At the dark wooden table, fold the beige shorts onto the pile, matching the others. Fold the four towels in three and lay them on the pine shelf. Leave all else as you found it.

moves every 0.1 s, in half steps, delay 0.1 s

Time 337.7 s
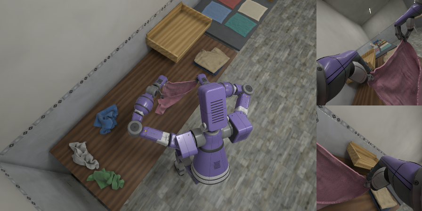C566 R583822454487589544475454585000t517538625i522551626m509551627r487547622e669807420 L519819447523588542458547423000t516459625i522447626m502451627r488453622e467790341

R496446524507488504500 L497448510504488499500
R494446525507488504500 L497450510505488497500
R494448523505488504500 L495450509507488498500
R494448523505488504500 L495450509507488498500e503476497
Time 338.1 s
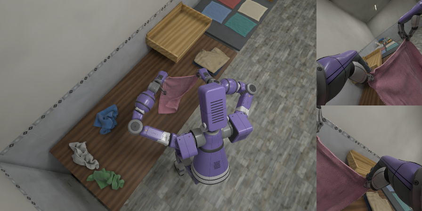C566 R582811459482587546469450581000t517538625i522551626m509551627r487547622e671804419 L518809449520587545465550421000t516459625i522447626m502451627r488453622e468787341

R494446523507488504500 L495448509507488498500
R494446523507490504500 L495448509507488498500
R494448523508490502500 L495452509507490498500
R494448525508488502500e503476499 L495450509507490498500
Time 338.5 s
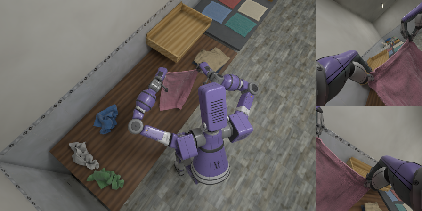C566 R580798465475584549463445575000t517538625i522551626m509551627r487547622e672800419 L517796452517584552474555421000t516459625i522447626m502451627r488453622e469782342

R494448523505488504500e503476499 L497450510507488498500
R496446524505488504500e497484501 L497450510507488498500
R494448523507488504500 L495450509507488498500
R494446525507488504500 L495448509507488498500
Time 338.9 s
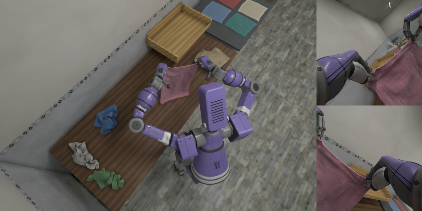C566 R579788469469581549458442570000t517538625i522551626m509551627r487547622e672796419 L516787454514581557480559422000t516459625i522447626m502451627r488453622e470779343

R494446525507490504500 L495450509507488498500
R494448523507490504500 L495450509507488498500
R495452522506490502500i497480491 L497454510506490500500e509478505
R498468514504492501500 L498470506
